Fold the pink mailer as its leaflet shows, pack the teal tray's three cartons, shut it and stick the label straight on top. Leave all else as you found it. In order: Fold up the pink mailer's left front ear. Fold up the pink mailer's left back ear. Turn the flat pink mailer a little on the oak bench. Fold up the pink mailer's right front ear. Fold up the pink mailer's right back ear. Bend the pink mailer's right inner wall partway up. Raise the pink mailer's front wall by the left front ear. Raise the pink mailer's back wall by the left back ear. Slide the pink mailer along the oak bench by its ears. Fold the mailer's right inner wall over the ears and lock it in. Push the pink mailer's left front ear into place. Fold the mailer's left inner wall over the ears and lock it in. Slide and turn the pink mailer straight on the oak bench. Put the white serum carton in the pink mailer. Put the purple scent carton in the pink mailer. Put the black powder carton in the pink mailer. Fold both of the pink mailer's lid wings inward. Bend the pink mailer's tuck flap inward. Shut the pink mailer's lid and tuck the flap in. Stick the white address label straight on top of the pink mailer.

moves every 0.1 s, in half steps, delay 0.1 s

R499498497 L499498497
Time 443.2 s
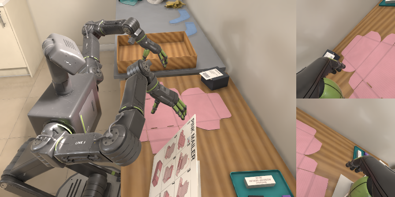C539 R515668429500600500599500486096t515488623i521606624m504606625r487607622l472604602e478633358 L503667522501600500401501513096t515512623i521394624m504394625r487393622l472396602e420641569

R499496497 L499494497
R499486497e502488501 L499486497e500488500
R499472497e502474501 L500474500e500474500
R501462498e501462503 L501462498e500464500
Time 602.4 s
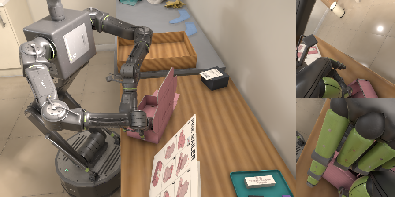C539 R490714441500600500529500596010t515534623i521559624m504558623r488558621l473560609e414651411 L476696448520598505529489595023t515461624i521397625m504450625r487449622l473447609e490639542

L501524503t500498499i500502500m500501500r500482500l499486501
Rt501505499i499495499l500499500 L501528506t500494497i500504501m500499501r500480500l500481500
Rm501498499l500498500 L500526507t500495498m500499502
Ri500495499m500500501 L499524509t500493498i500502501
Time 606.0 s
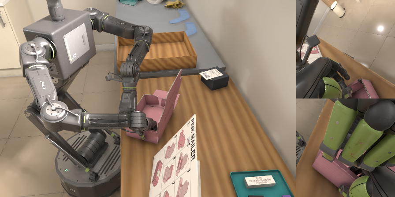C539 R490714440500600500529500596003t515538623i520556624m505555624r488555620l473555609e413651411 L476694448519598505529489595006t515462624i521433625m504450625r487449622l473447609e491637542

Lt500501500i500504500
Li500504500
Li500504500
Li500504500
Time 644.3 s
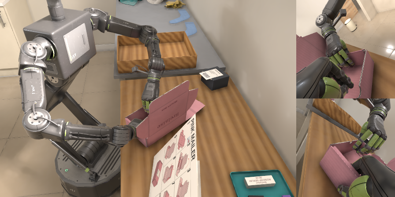C539 R482713442511596526542472586005t518538624i521562626m504554624r488547616l478545603e398656406 L494698469501599485530514594000t512453620i523454624m504447626r488449622l473447609e496651575

R501498503500498500500l501499500 L431460456518522483500
L427480447514520481500
L428496445513516482500i499501500m500502499
L438502452510512485500
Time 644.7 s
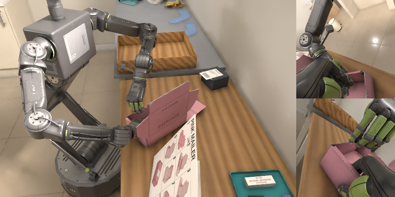C539 R483713442511596526542472586005t518538624i521561626m504554624r488546615l479544603e399656406 L480692459513599496546497589000t512457620i524450626m504449626r488449622l473447609e496641559

L456500465506508487500i498501500
L475498484503504492500t500500501e490486468
L490498496
Li500501500
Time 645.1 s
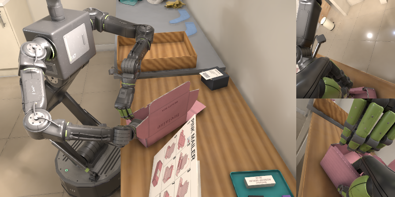C539 R482713442511596526542472587005t518538624i521561626m504554623r488546615l479544603e399656406 L472692453521598500549489586000t512457621i522451625m504449626r488449622l473447609e492638546

hold
R498498503498502499500
R500498504488508504500
R502498508476512511500
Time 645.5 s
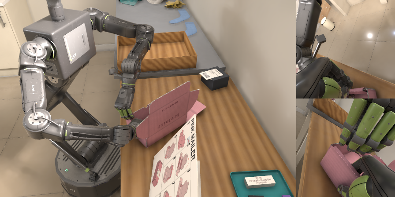C539 R483714442510596524543474586005t518538624i521561626m504554623r488546615l479544603e398656406 L472692453520598500549490586000t512457621i523451625m504449626r488449622l473447609e492637546

R505500510473516513500
R507500511471516512500
R505500508481510507500r502492494 Li499502499
Rr502491493
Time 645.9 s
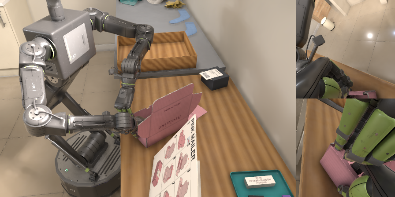C539 R483714443502600504554495584004t518537624i521560626m504554623r488546615l479544603e401651405 L472692453520598500549490586000t512457621i523451625m504449626r488449622l473447609e492637546

Ri499489497r502490493
R499500502498500499500m500493496r502489492
Rt497522491m500491495
Rm501490494
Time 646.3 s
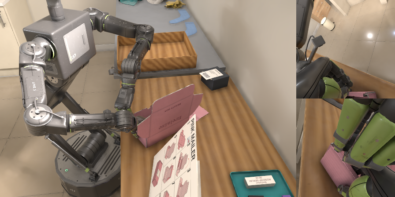C539 R484714443502600503554497584003t518537624i521559626m504553623r489545615l479543603e401650405 L472692453520598500549490586000t512457621i522451625m504449626r488449622l473447609e492637546

hold
R502498501501494498500e506496502 L504498500500498500500
R504498500501482498500 L511500497500494500500
R507498500498472499500r502491493 L514500497500492500500
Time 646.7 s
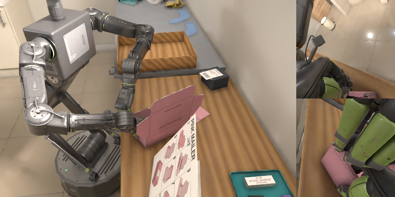C539 R484714443501600504551496586003t519537624i521559626m506552622r489543613l479543603e402650405 L473692452520598500548490587000t512457621i522451625m504449626r488449622l473447609e492637546

R510498499498470499500 L517502496500490500500
R510498499498470499500t495522491r502493494 L514500497
R510498499499470497500r501493494
R510498499499472497500t493522491
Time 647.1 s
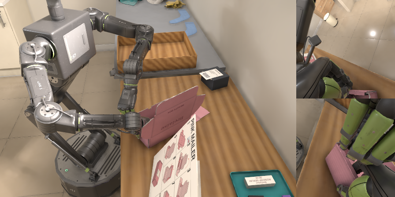C539 R486714442500600504530497595003t520537624i520560627m506551622r490538610l478543602e409651408 L475692451520598501544490589000t512457621i522451625m504449626r488449622l476448609e492637545

R508498498499472497500
R504498500498478499500
Ll499500500
Rr501495495
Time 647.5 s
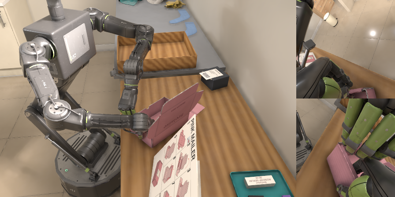C539 R488714441500600504513497599003t521537624i520560627m506550621r490537609l479543602e416651412 L476692451520598501544490589000t512457621i522451625m504449626r488449622l473447609e492637545

R499498502r501493494
Rr501493493
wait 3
R500500500
hold
hold
R499500502 L501500503500502500500
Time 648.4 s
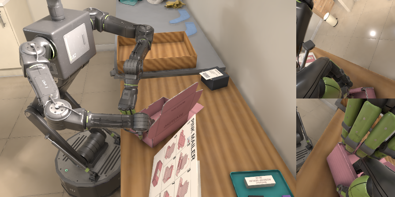C539 R488714441500600503513497599003t521537624i520560627m506550621r490537609l479543602e416651412 L476692451520598501544490589000t512457621i522451625m504449626r488449622l473447609e492637545

L505504508500514500500
L509506515500528500500
L514510518500536500500
L514516516499534502500
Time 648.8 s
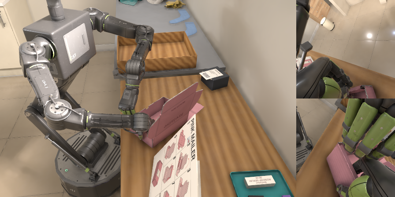C539 R488714441500600503513497599003t521537624i520560627m506550621r490537609l479543602e416651412 L476693452520598499553490584000t512457621i522451625m504449626r488449622l474447609e492639546

L510522511500520500500
L506528506
L504528505
L502524504502500501500
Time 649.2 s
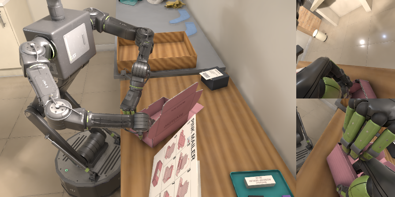C539 R488714441500600503514497599003t521537624i520560627m506550621r490537609l479543602e416651412 L478697454520598495566490574000t512457621i522451625m504449626r488449622l475447609e492643547

L502522504
Lt500499499
hold
hold
L501524506
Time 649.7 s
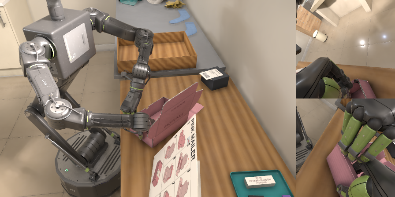C539 R488714441500600503514497599003t521537624i520560627m506550621r490537609l479543602e417651412 L478698454520598495567490574000t511459621i521455624m504451624r488449622l475447609e491644547

L500530504t500499500i501497502
L500534504m500499501
L500538504m500498502
Lt501498499
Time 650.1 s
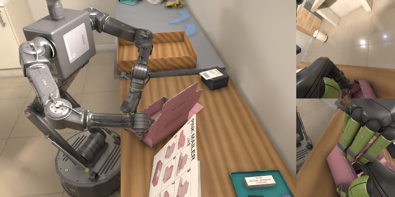C539 R488714441500600503513497599003t521537624i520560627m506550621r490537609l479543602e417651412 L478699453520598494567491574000t511461622i521458623m504453623r488449622l474447609e491644546

Lm499496503
Li502493503
Lt501497499
L501536506i502492503m499495504
L501542506t501497499m499494504
L500548507t500497499i503491504e495516497
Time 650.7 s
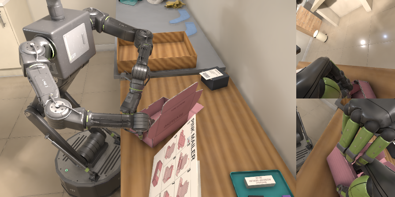C539 R488714441500600503513497599003t521537624i520560627m506550621r490537609l479543602e417651412 L478699453520598494567491574000t511462621i521459622m504454621r488449622l473447609e491645546

R500500500500500500500 L500498500500500500500t500497499
Lt500497499
hold
hold
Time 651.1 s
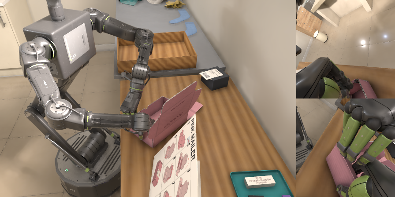C539 R488714441500600503513497599003t521536624i520559626m506550621r490537608l479543602e417651412 L478698453520598494567491574000t510461621i522456623m503451624r488449622l473447609e491644546

hold
R499506502 L496516500
R499512502 L494526498
R499518502 L494534498t501498500
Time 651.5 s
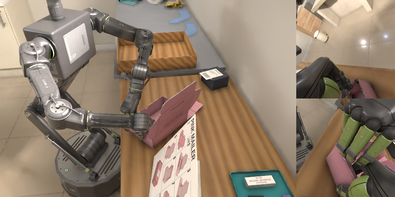C539 R488714441500600503513497599003t521536625i520559626m506550621r490537608l479543602e417651412 L478699452520598493567491574000t510462621i522458623m503452623r488449622l473447609e491644546

R499522502 L494542501i502492503
L496542502t501497499
hold
hold
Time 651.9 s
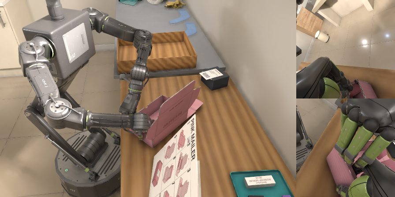C539 R488714441501600503513497599003t521536625i520559626m506549620r490536608l479543602e417652413 L477699451521597491567492574000t510463621i521461621m504454621r488449622l473447609e491645545

hold
R501510503t495512496i500495498m500497498r500497497 Lt502497499
R499500502t499500500i500499500m500499500r500499500l500499500 Lm499493506
R501498503t500498500i500502500m500502500r500502501l500502500 Li504489505
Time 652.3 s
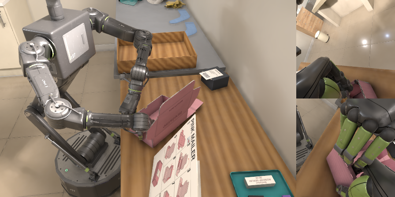C539 R488714441500600503513497599004t521535625i520559626m506549621r490536608l478543602e417652413 L477700451521597492567492574000t510464621i520461621m504454620r488449622l473447609e491645545

R501498503500502500500t500496500i500504500m500504500r500504501
R499498502500510500500t498491500i500511499m501513502r498513505l498512504 Lt501497499i504488505
R500496500500520500500t495485499i500516498m500512502r498520509l497519506 Lm498492506
R501496498498526499500t494488499i500510499m500512503r498524510l497520505
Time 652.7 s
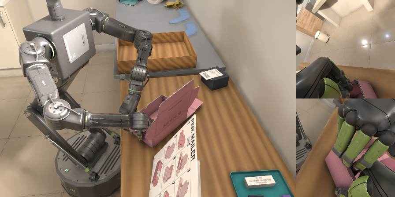C539 R488714441500600502519498598019t521528625i520567626m507558622r490545612l477550605e416652412 L477700451521597491567492574000t510464621i521461621m504454620r488449622l473447609e491645545

R501496498497526501500t496495500i500503500m498511503l498514503
R500496500497526501500t498501500r499514504l498511501 Lm498491506
R500496500498524499500m498505501l498509500 Li504488505
R500498500498514499500r500506501l499506500 Lt502497499
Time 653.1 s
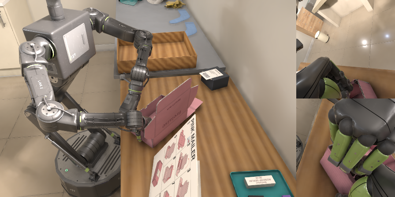C539 R488713441500600500538499593036t516521624i520573625m505571625r487569621l473570609e411651409 L477700451521597491567492574000t510464621i521461621m504454620r488449622l473447609e491645545

Lt502498499
Ri501500500
hold
hold
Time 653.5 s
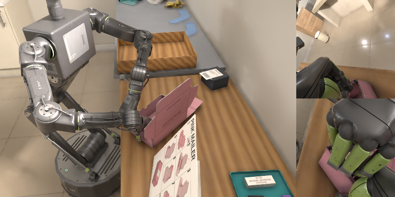C539 R488713441501600500541500591036t516521624i521573625m504572625r488573621l473575609e409651408 L477700451521597492567492574000t510464620i521461621m504454620r488449622l473447609e490645545

Li505487505
Lm498491507
R501500498
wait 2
Lt501497500
Lm498490507
R500500500500502500500 L501534510i505486505
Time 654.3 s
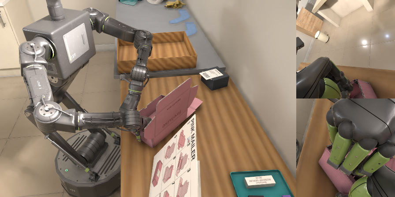C539 R488713441501600500541500591036t516521624i521572625m504572625r488573621l473575609e409651408 L477700451521597491567492574000t510465620i521461621m504454620r488449622l473447609e490645545

L503526511506498502500
L505516515508498503500
L505506515508498503500
L504496512506498502500
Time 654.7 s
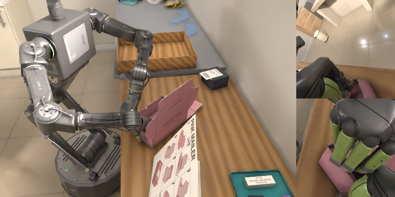C539 R488713441501600500542500591036t516521624i521572625m504572625r488573621l473575609e409651408 L478699452520598494566491574000t510463621i522459622m503452621r488449622l473447609e491645545

L503480511504498500500
L507464511503498502500t502492498i502496501m500498502
L524452522501494506500t504477491i499507496m501506497l500501500
L543452537500492507500t507466483i498515492m502512494
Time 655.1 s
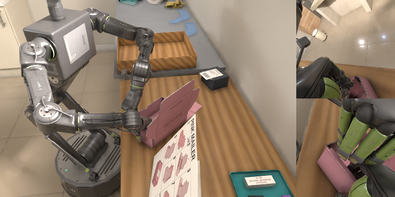C539 R488713440501600500542500591036t516521624i521573625m504572625r488573621l473575609e408651408 L479694454519598497566490575000t512458619i524454624m503447626r488449622l474446609e492642546

L566464553501488513500t501512505i500492503m500499501l498501500
Ri499499500 L573480560501486517500t501513505l499500500
L578486561501484517500t502512504
L574486559502484515500i503495502e510498540
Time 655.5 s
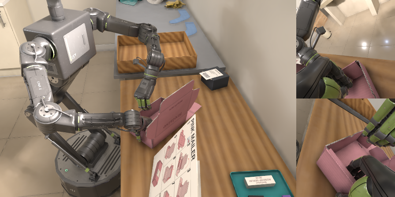C539 R488713441500600500542500591036t516521624i521573625m504572625r488573621l473575609e408651408 L493688466509600499559496581000t511459621i522450626m503447626r488449622l473447609e496641557

Ri500499500 L562488548501488513500t501503501m501501500e508492529
L548488537501490510500i499500500m501501499
L524494522t502501501m501501499
Lm500501500
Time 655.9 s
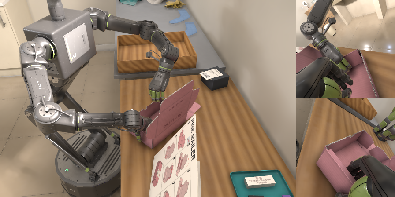C539 R488713441501600500542500591036t516521624i521573625m504572625r488573621l473575609e408651408 L506686475500600500552500586002t513464623i523447626m504448626r488449622l473447609e497640564

Lt502497499i499505498m500502499
Ri501499500 Lt503481492i498513494m501507497
Lt505468484i497519490m501510494
Lt505471484m501509495
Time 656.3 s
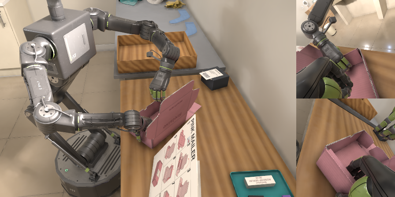C539 R488713440501600500542500591036t516521624i521572625m504572625r488573621l473575609e408651408 L506686475500600500552500586000t514458621i523453624m504452624r488449622l473447609e497640565

Ri500499500 Lt504483491i498512494m500505497
L500500500t503492496i500508497m500503499
L505514484491494504500t503500499i503504499m500501500
R499498502 L512530465482488510500t502508502i505499501m500498501
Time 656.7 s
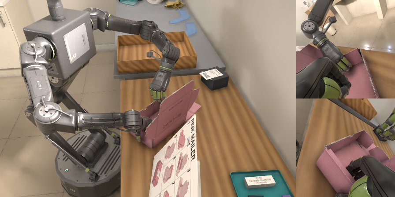C539 R488713440501600500542500591035t516521624i521572625m504572625r488573621l473575609e408651408 L506686474500600499551501586000t512456620i520451625m503451624r488449622l473447609e497640565

L516546456475486513500t501508502
L513556456476486511500
L508568472484490507500t501496499i499503499m501501500
L503576488t503479492i498512494m501506497
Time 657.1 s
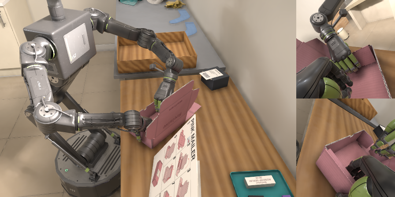C539 R488713440501600500542500591035t516521624i521572625m504572625r488573621l473575609e408651408 L509698464492598483542519589000t514464622i522450626m503450625r488449622l473447609e494650561

L501578498t505467483i498519489m501510494
L500570500498500499500t504473485i498516491m501508495
Ri499500500 L499552502t504485492i499511495m501505497e486520482
L499536502t503494497i502507498m502503499e490510486
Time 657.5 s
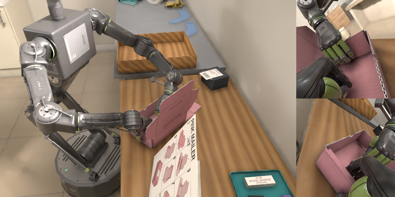C539 R488713440501600500542500591035t516521624i521572625m504572625r488573621l473575609e408651408 L509714463491598482541520589000t512454619i520452624m503451624r488449622l473447609e489659556

L499528502t501502500i500502500m501501500e491508487
L500528504t499512504i498494503m501498502
L498530506i499494502m500498502
hold
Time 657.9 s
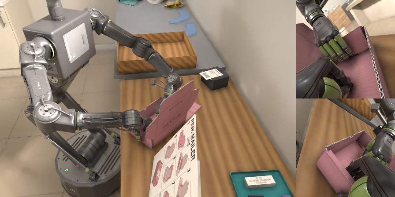C539 R488713441501600500542500591036t516521624i520572626m504572625r488573621l473575609e408651408 L510717463492598480541522588000t514456619i523454624m504453623r488449622l473447609e488660554

Ri501499499 Lt499508502m499497502
L497530508t499508502i501495502
R500500500499500502500t499498500i501501500m500502500r500502500l500502500 Lt499508502
R501500503495510504500i500502500e507486497 Lt499508502i502494502m499496503
R502500504489518507500m500502500l500502500
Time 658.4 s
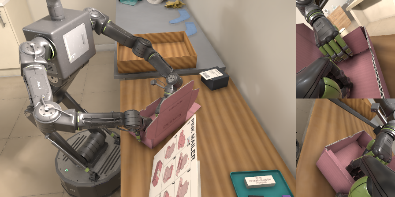C539 R488713441500600500542500591036t515521624i521573625m504572625r488573621l473575609e409651408 L510717463491598480541522588000t513458619i522453624m504453623r488449622l473447609e488660554

R504502505487522509500t500499500
R504502505487524509500 Lt501491497i500503499m500500501
R504502505486524508500 Lt504477490i497511494m501504498
R504502505487522509500i500500501 Lt505470484i498515491m501506497
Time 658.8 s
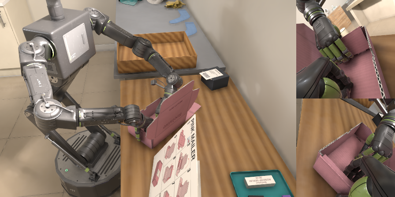C539 R488714441493599492555510583040t515519624i521575625m504574625r488575621l473577609e410647407 L510717463491598480541522588000t513460619i523454624m504453623r488449622l473447609e488660554

R502502504492512505500 Lt505472485i497515491m501506497
Lt506474486i499516491
Li500516491m501508496
hold
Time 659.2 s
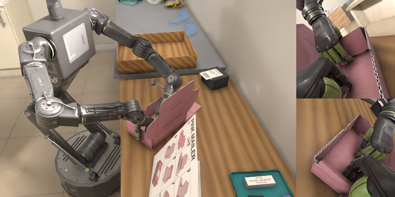C539 R488714442489598486563517576040t515519624i521575626m504574625r488575621l473577609e412646408 L509717463491598480541522588000t512454619i519454623m504452623r488449622l473447609e488660554

R500498500t500505500i500498499m500495500r500495500l500495500 Lt507475486i500517491
R498496499504500498500 Lt506478488i500514493m502507497
R498494496507500497500m500499500r500495500l500495500 Lt505486493i500510496m502505499
R495494492509500494500t500506499i500497500m500498499r500497500l500497500 Lt504493496i502506498m502503499
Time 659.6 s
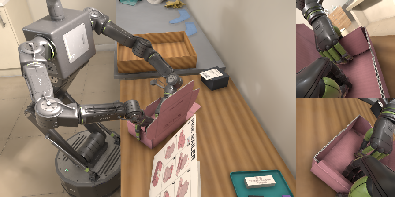C539 R488714442490599488563516576036t515522624i521574625m504572626r488571621l473573609e411646407 L509717462491597480541522588000t512453619i520454624m502451623r488449622l473447609e488660554

R495496492510500492500t502521494i500489498m500494498 Lt502502500i501501500m501501501
R493496496510500492500t504534487i499481496m500489497 Lt500510503i499493503m500498502
R495496497511500490500t504534485i499480494m500489496 Lt500509503
R497494501511500490500t504532485i499480494m501489497r500497500l500497500 L496532510504500500500t500508502
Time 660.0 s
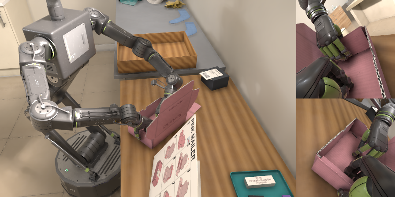C539 R487713440495600494564508577021t516532622i521568625m504568624r488568621l472570609e406647406 L510717462492598480541522588000t513456619i523454624m503451624r488449622l473447609e488660554

R501492503510500492500i500479493m501488496r500495500l500495500
R502490504508500495500t504528487i500478493m501487496l500495500 Lt501498500i500501500m500500501
Rt504530486i500478492m500487495r500496500l500496500 Lt503483494i498509496m501504499
R503492507501500498500i499478492m500487495r500495498l500497500 Lt505471485i497517491m501508497
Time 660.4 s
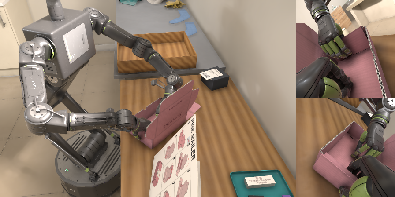C539 R487713439500600501564499577015t515536622i521566625m504566625r488565622l472566609e402649405 L510717462491597480541522588000t513459620i523452625m503452623r488449622l473447609e488660553

Rt504531485r500495498 Lt505471484i497517490m501508496
Li497517490
Rt499509499i499492500m500493500r500492501l500497500 Lt507475485i499518490
Rt500517497i500486496m501485493
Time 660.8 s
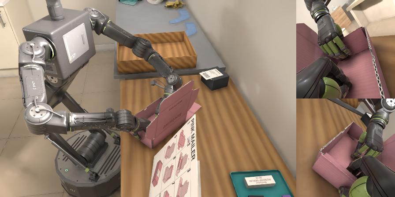C539 R487713439501600501564499577014t515536622i521565625m504564625r487563621l472563609e402649405 L509717462491597480541522588000t512453619i520453624m502452623r488449622l473447609e488660554

Lt507475486
Ri500490497m500488494r501495499
Rt501520495i499492498m500491496 Lt506478488i499516492m502507497
Rt501519496m500492497 Lt505486492i500512494m502505498
R500500500i499491498 Lt503494496i501507498m502503500
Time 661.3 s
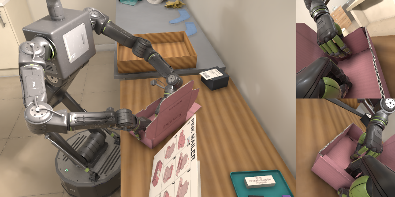C539 R487712440501600501564498577014t515532625i522563625m504561624r487559624l472560609e403649405 L509717462491597480541522588000t512452619i520453624m502452623r488449622l473447609e488660553

Lt503501499i504503500m501501501
Lt503509502i505497502m500499502
Lt500509502
L499530513t500508502i501495502m499497503
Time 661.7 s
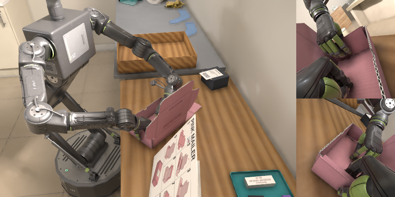C539 R487712440501600501564498577014t515533626i522563626m504561625r487560624l472560609e403649405 L510717462491597479541522588000t513457619i522453625m504452623r488449622l473447609e488660553

hold
Lt502491497i500504499m500501501
Lt504477489i498513493m501506497
R497498498505500496500 L500532514t506470483i497517490m501508496
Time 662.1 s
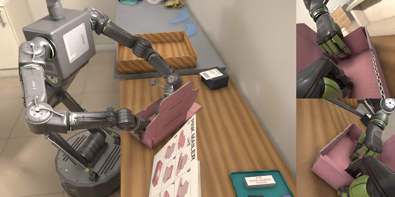C539 R487712440501600501564498577014t515533626i522563626m504561625r487560624l472560609e403649405 L510717462491597479541522588000t513459620i523452625m503452624r488449622l473447609e488660553

R494496494511500490500 L505534515t506473485i499518490
R494494491515500488500 L508534514t508473486
R492492490515502488500 L504534517
R490492489515502488500 L503536518t507475486
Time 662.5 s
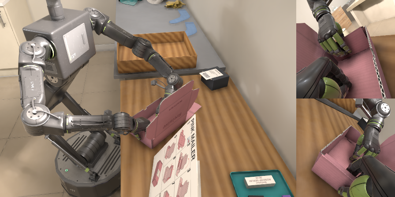C539 R486712439506600508563490577013t515535626i522564626m503562625r487561624l472560609e399651404 L510717462490597479541523588000t512453618i520451624m502451623r488449622l473447609e488660553

R490490489515500488500 Lm503509496
R492490490
R494490491502502497500l501498500 Lt505483490i500516493m502507497
Rt501514497l501497499 Lt503491495i501511496m501506498
